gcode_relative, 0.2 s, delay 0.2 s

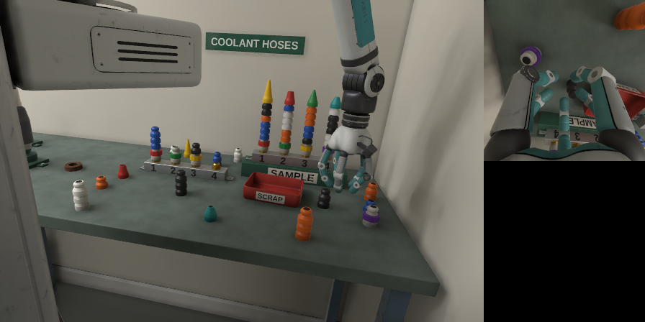R 579 -151 951, -1 1 -100, 13 99 1, 43, tips 0 -29 146, 28 -9 146, 17 24 147, -17 23 146, -28 -9 146. Base. Camera -85 -428 1231, 68 65 -33, 70 -71 6

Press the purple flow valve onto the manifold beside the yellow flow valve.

G91 G1 X6.7 Y-24.9 Z-8.4 A-0.1 B-0.2 C-0.4 S43.0
